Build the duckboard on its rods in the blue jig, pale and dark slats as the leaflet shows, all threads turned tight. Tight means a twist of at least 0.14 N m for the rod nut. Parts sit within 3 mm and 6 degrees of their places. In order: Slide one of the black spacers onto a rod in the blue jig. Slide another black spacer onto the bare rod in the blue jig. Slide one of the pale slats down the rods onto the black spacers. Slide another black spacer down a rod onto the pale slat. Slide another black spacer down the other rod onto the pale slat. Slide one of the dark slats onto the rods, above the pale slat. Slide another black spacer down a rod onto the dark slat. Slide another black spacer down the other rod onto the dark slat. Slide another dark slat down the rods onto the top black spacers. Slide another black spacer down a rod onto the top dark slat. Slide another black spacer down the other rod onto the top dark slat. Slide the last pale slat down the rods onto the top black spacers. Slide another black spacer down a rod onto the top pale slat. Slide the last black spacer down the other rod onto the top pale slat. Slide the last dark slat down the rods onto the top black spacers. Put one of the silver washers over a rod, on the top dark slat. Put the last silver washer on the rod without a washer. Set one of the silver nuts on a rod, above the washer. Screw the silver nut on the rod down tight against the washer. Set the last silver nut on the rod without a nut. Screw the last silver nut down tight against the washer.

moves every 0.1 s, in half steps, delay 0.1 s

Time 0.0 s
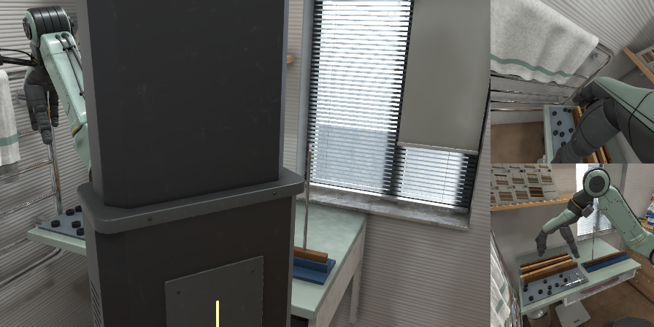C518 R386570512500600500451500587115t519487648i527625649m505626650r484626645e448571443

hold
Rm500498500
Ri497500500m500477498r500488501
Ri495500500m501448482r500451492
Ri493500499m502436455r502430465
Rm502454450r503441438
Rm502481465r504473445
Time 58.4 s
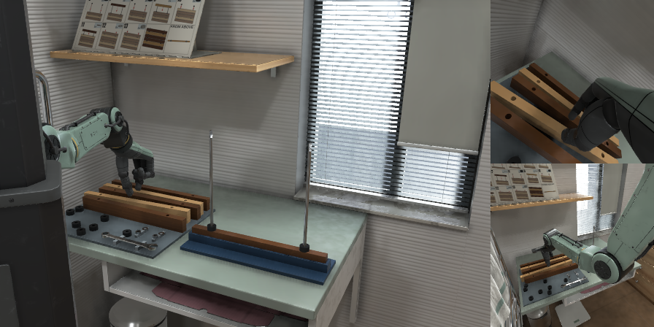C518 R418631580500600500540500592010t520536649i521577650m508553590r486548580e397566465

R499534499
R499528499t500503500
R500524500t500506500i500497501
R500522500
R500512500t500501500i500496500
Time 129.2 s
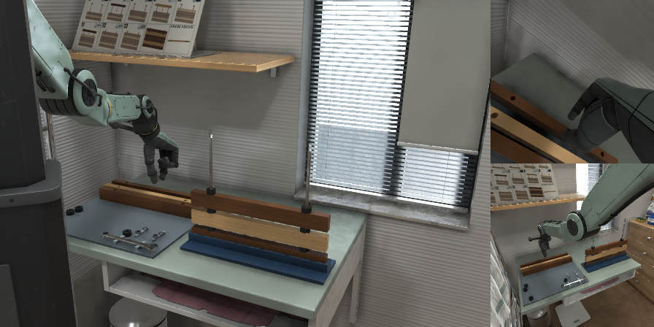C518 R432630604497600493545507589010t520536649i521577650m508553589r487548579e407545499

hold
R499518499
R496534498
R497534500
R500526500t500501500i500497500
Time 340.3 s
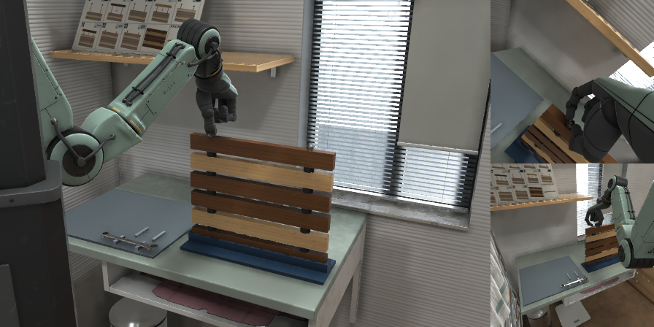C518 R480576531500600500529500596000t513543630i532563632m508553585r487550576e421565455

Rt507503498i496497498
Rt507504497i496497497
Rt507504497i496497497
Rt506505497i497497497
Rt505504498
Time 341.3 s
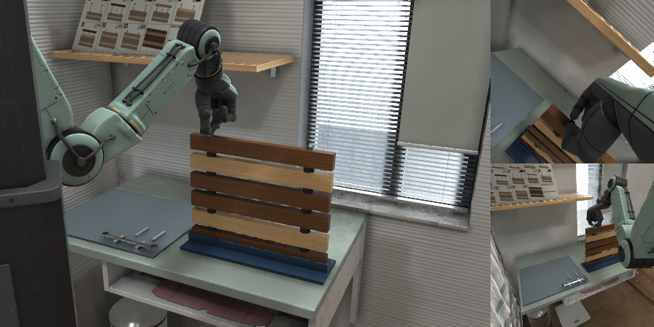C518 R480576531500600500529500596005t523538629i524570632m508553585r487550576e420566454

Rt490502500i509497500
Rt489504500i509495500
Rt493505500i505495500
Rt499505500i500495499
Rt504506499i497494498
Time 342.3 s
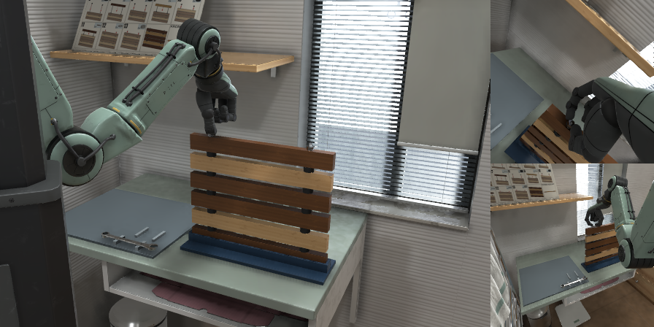C518 R480576531500600500530500596000t513542630i532563632m508553585r487550576e421565455

Rt507504497i496498497
Rt507504497i496497497
Rt507504497i497497497
Rt506504498i498496498
hold
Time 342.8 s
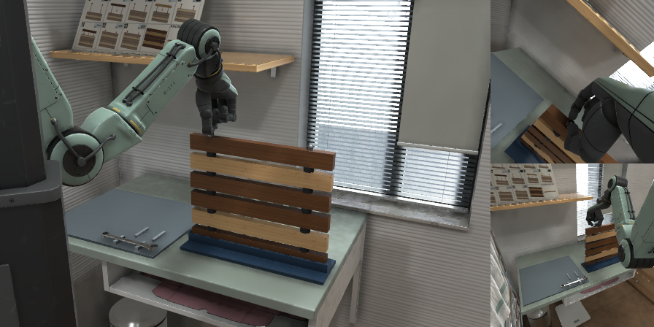C518 R480576531500600500529500596000t520541629i526566632m508553585r487550576e421565455

Rt502498500i499501500
Rt502497500i499504500
R500502500t500497500i499505500
Rt496498500i503503500
Rt491500500i508499499
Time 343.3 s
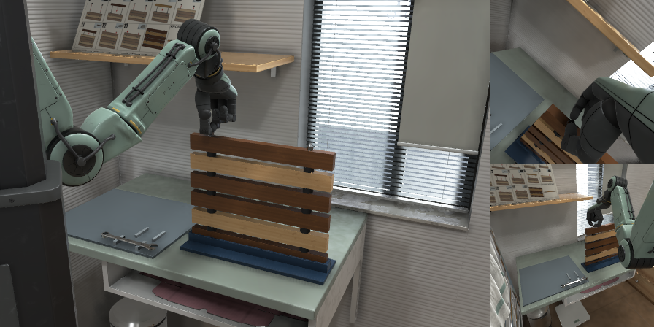C518 R480576531500600500529500596004t523538629i524570632m508553585r487550576e420566454

Rt489503500i510496499
Rt491504500i507495500
Rt497505500i502495500
Rt502506499i498494499
Rt505507499i496493498
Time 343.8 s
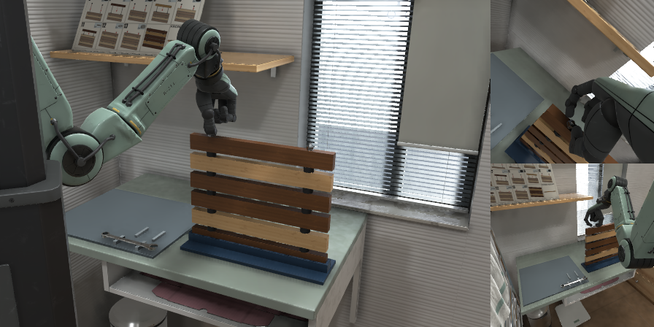C518 R480576531500600500529500596000t511541629i535566632m508553585r487550576e420566454

Rt505505499i496495498
Rt506504499
Rt506503499i497497498
Rt507503498i497497498
Rt507503497i496497497
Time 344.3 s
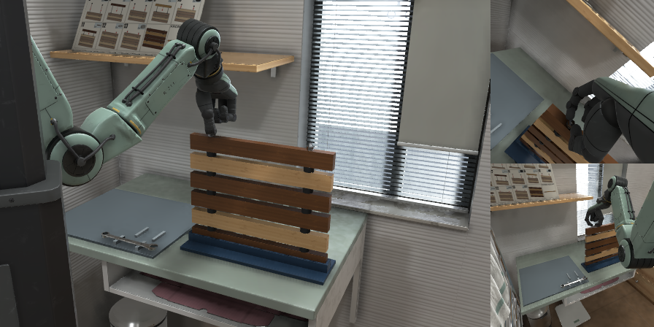C518 R480576531500600500530500596000t513543630i532564632m508553585r487550576e420565455

Rt507504497i495497497
Rt507504497i496497497
Ri497497498
Rt505505498
Rt502499500i499501499
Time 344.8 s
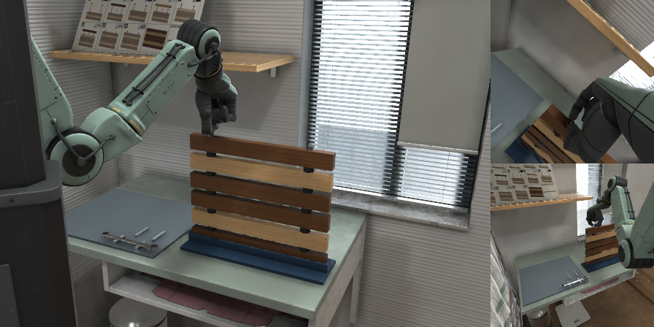C518 R480576531500600500529500596000t521540629i525566632m508553585r487550576e420565455

Rt502497500i500503499
Rt501496500i499505500
Rt498497500i502504500
Rt493499500i506501500
Rt489502500i509497500
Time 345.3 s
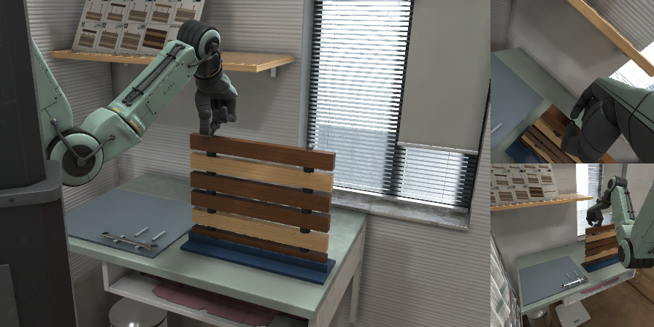C518 R480576531500600500529500596006t522537629i526571632m508553585r487550576e420566454

R500500500t490504500i509495500
Rt494505500i504495500
Rt501506500i500494499
Rt504507499i496493498
Rt505507499i495494498
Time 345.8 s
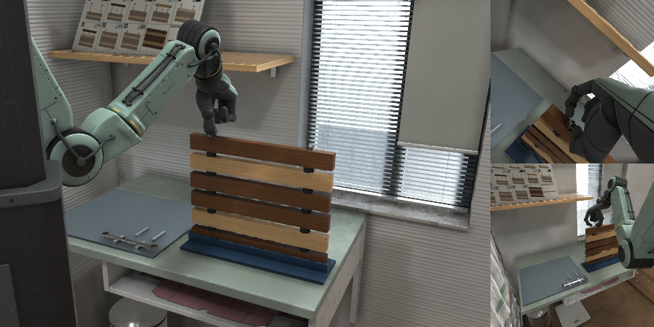C518 R480576531500600500529500596000t511543629i534564631m508553585r487550576e420566454

Rt505504499i497497499
Rt506503498i497497498
Rt506503498i497497498
Rt507503498i496497498
Rt507504498
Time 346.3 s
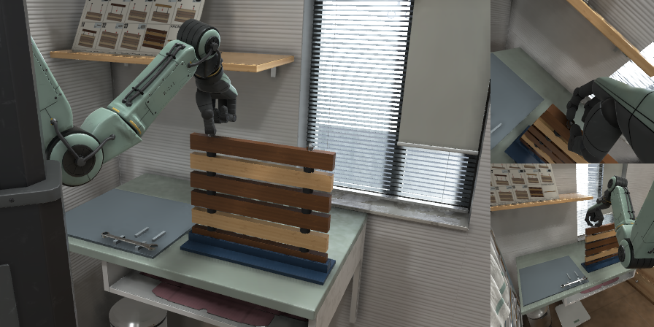C518 R480576531500600500529500596000t515542630i530564632m508553585r487550576e420566454

Rt507504497i497497497
Rt507504497i497497497
hold
hold
Rt501498500i499502500
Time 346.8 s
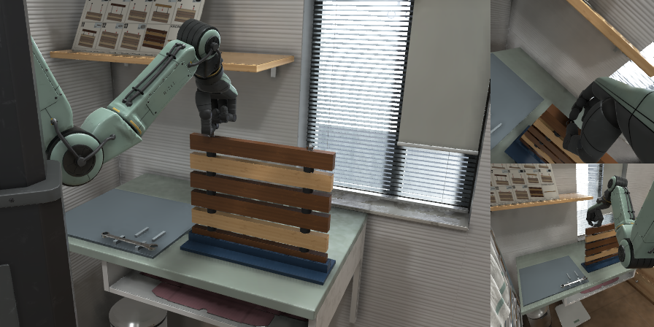C518 R480576531500600500529500596001t522540629i525567632m508553585r487550576e420565455

Rt501497500i499505500
Rt500497500i500505500
Rt495498500i504502500
Rt491500500i509498500
Rt489503500i510495500
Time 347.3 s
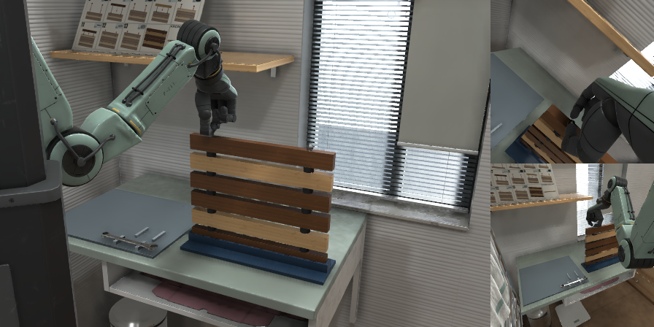C518 R480576531500600500529500596006t521537629i526571632m508553585r487550576e420566454

Rt492505500i506495500
Rt498506500i501495499
Rt503506499i497494498
Rt506506499i496493498
Ri497496499
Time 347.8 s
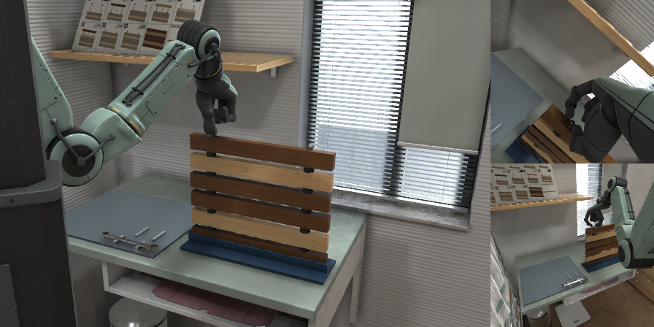C518 R480576531500600500530500596000t512544629i533563631m508553585r487550576e420566454

Rt506504499i497497499
Rt506503498
Rt507503498i496498498
Rt507503497i496498497
Rt507504497i495498497
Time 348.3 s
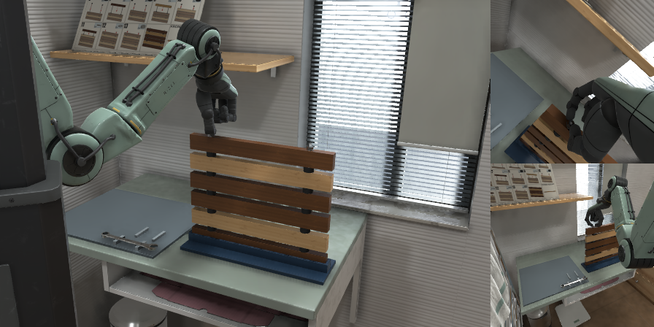C518 R480576531500600500529500596000t516541630i530564632m508553585r487550576e421566455

Rt506504497
Rt506504498i498496498
Ri499496498
Rt503499500i499501500
Rt502497500i499504500
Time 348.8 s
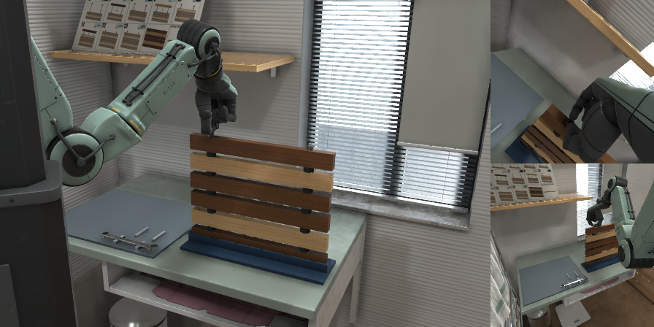C518 R480576531500600500529500596001t522540629i525566632m508553585r487550576e420566455

R500502500t501496500i500505500
Rt497497500i503503500
Rt492500500i507500500
Rt488503500i509496500
Rt490504500i508495500
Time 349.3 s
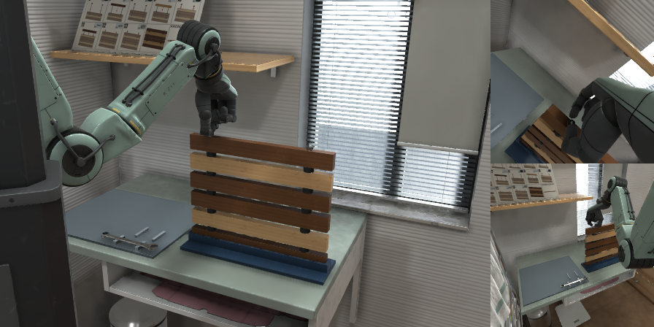C518 R480576531500600500529500596006t520537629i528571632m508553585r487550576e420566454

Rt495505500i503495499
Rt502506499i499494498
Rt505507499i496493498
Rt506505499i496495498
hold
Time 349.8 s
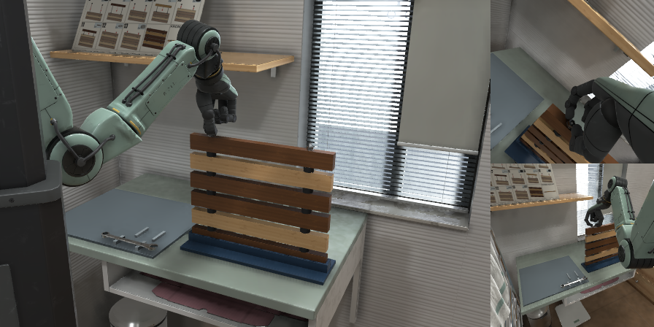C518 R480576531500600500530500596000t512544629i533562631m508553585r487550576e420566454

Ri497497498
Rt506503498i496497498
Rt507503498i496497498
Rt508503498i496497498
Rt507504497i496497497
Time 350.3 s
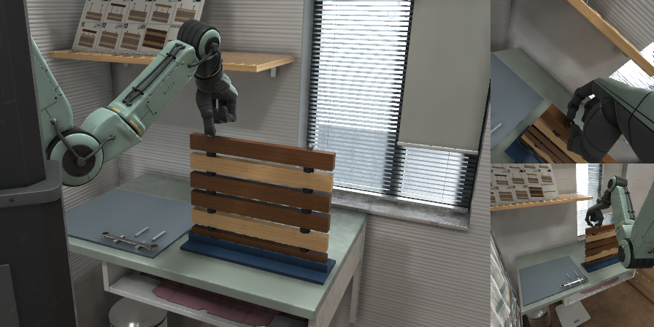C518 R480576531500600500529500596000t516541630i530565632m508553585r487550576e420566454

Rt506504497
Rt505504498i498496497
Rt503500500i499500500
Rt502497500i499503500
Ri499505500
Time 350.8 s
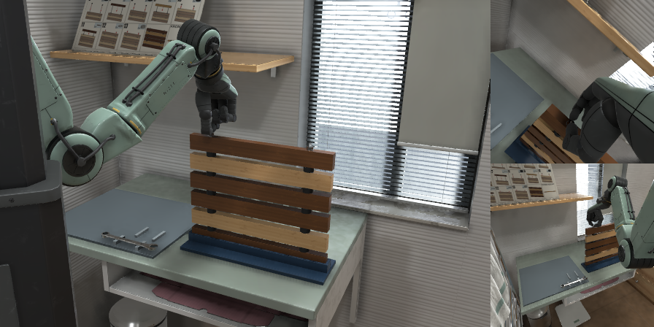C518 R480576531500600500529500596001t522540629i525567632m508553585r487550576e420566455

Rt499497500i501504500
Rt494499500i505501500
R500500500t490501500i509498500
Rt489504500i509496500
Rt493505500i505495499
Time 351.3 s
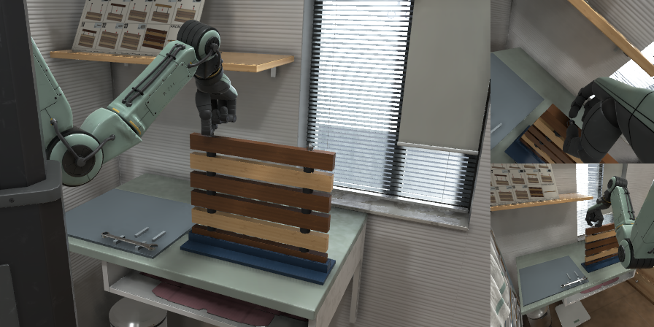C518 R480577531500600500529500596005t517538629i530570632m508553585r487550576e420566454

Rt499506500i501494499
Rt504506499i497493498
Rt506506499i496493498
Rt505504499i496496499
Rt506503499
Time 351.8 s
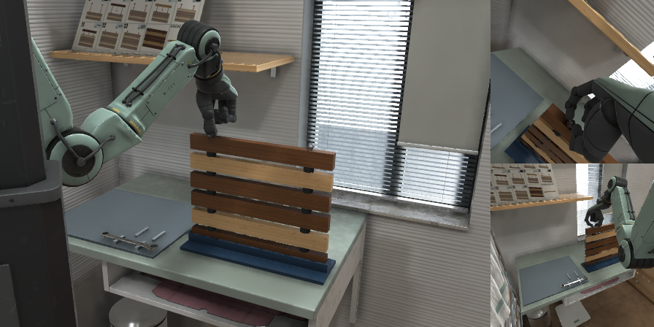C518 R480576531500600500529500596000t512544629i533562631m508553585r487550576e420566454

Ri497497498
Rt507504497i497497497
Rt507504497i496498497
Rt507504497i495497497
Rt507504498i496497498
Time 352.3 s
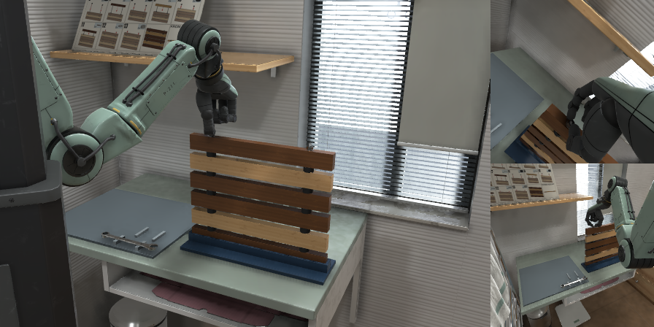C518 R480576531500600500529500596000t517541630i530565632m508553585r487550576e420566454

Rt506504498
hold
Rt502498499i500501499
Rt501497499i499505499
Rt500497500i500505500
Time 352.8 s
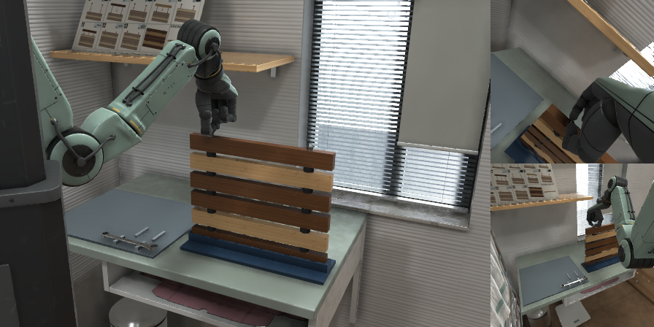C518 R480576531500600500529500596001t522540629i525566632m508553585r487550576e420566454

Rt496498500i503503500
Rt491500501i507499500
Rt489503500i510496500
Rt491505500i507495500
Rt497505500i502495500
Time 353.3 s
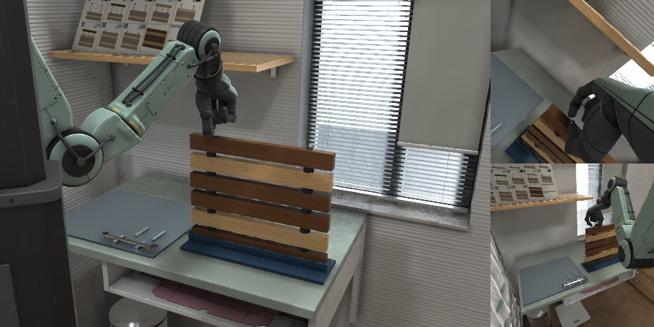C518 R480577531500600500529500596004t514538629i532569632m508553585r487550576e420566454

Rt503506500i498494499
Rt505506499i496493498
Rt505505499
Rt505504499
Rt506503498i497497498
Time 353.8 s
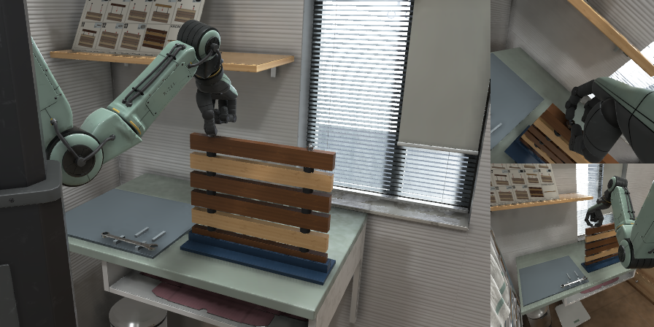C518 R480576531500600500529500596000t512544630i533563632m508553585r487550576e420566454

Rt507503498i496498498
Rt507503498i495498498
Rt507504497i495497497
Rt507504497i496497497
Rt506504497
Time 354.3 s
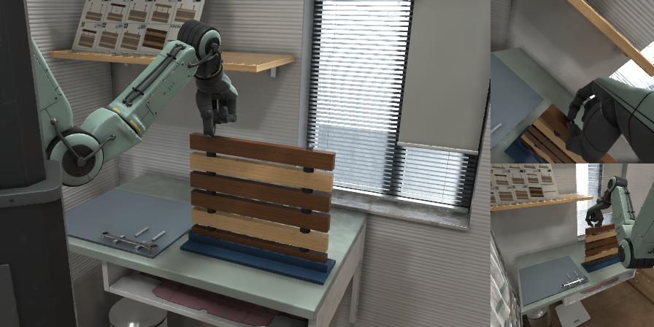C518 R480576531500600500529500596000t518541629i527566632m508553585r487550576e420566454

Rt505504498
Rt502499500i499500499
Rt502497500i499503500
Rt501496500i499505500
Rt498497500i502504500
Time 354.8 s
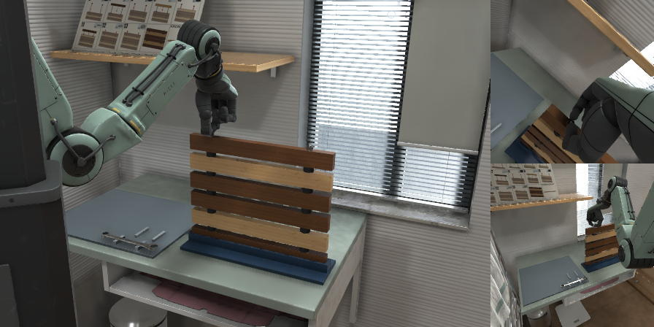C518 R480576531500600500529500596002t522540629i524567631m508553585r487550576e420566454

R500500500t493499500i506501500
Rt490502500i510497500
Rt490504500i509495500
Rt494505500i504495499
Rt500506500i499494499
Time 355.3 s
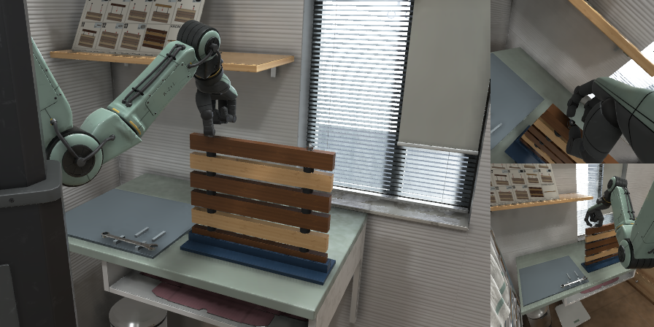C518 R480577531500600500529500596002t511540629i535567632m508553585r487550576e420566454

Rt505507499i496493498
Rt506507499i496494499
Rt505504499i497497499
Rt506504498
Rt506503498i496497498
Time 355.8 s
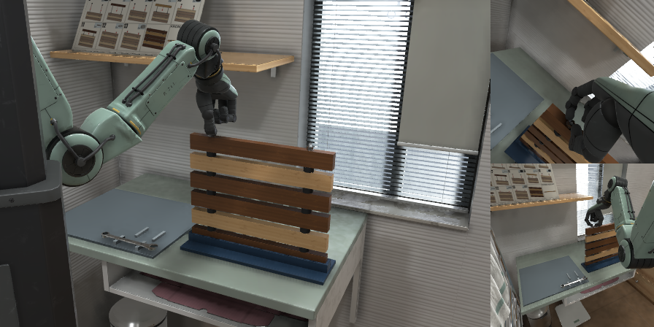C518 R480576531500600500529500596000t513543630i532563632m508553585r487550576e420566454

Rt507503498
Rt507504497i496497497
Rt507504497i496497497
Rt506505497i496497497
Rt506504498
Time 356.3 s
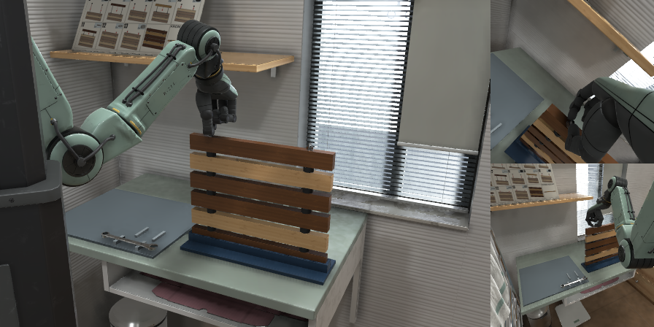C518 R480576531500600500529500596000t519541629i527566632m508553585r487550576e420566454

hold
Rt502498500i500502500
Rt501497500i499505500
Rt499497500i500505500
R500502500t495498500i504502500
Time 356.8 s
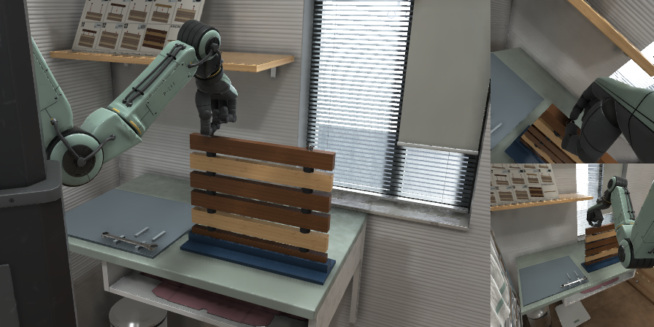C518 R480577531500600500529500596004t523538629i524570632m508553585r487550576e420566454

Rt491500500i509498500
Rt489503500i510495500
Rt492505500
Rt498506500i501495499
Rt503507499i497494498
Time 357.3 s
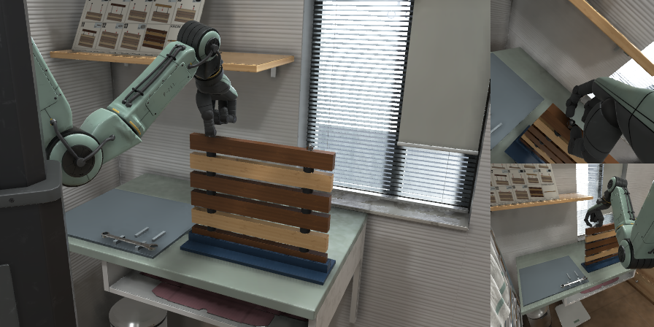C518 R480577531500600500529500596000t510541629i535566632m508553585r487550576e420566454

Rt505507499i495493498
Rt505504499
Rt505503499i497497499
Rt506503498i497497498
Rt507503498
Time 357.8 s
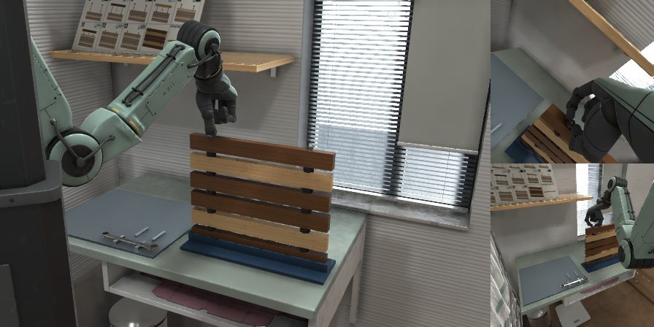C518 R480577531500600500529500596000t513543630i531564632m508553585r487550576e420566454

Rt507503497i496497497
Rt507504497i496497497
Rt507504497i496497497
hold
Rt505504498
